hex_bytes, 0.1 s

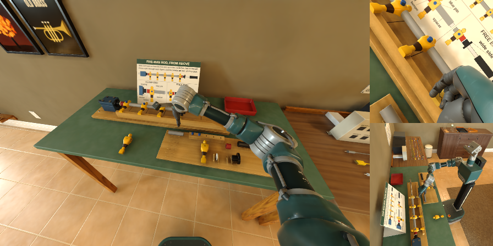R -44 442 470, 1 100 -1, -25 1 97, 30, tips 15 16 124, 15 78 125, 6 44 74, -10 40 66, -21 40 59. Base. Head 0 44. Camera 529, 0 70 71, 100 1 0

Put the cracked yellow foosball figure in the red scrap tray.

7D783C7E47F97F3723AFB800800800800800800800800800800800800800800800800800800800800
